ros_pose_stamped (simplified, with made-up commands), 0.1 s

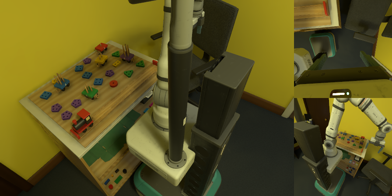R 196 -417 1010, 0 0 -100, 0 -100 0, 110. Base. Camera -268 459 1620, 47 -48 -74, -77 -63 -9
pose: {position: {x: 0.1960, y: -0.4174, z: 1.0097}, orientation: {x: 1.000, y: 0.000, z: 0.000, w: 0.001}}
gripper: {position: 0.1100}
base: {forward: 0.0000, left: 0.0000, turn_left: 0.000}

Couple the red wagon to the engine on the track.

pose: {position: {x: 0.2025, y: -0.4157, z: 1.0092}, orientation: {x: 1.000, y: -0.015, z: -0.002, w: 0.000}}
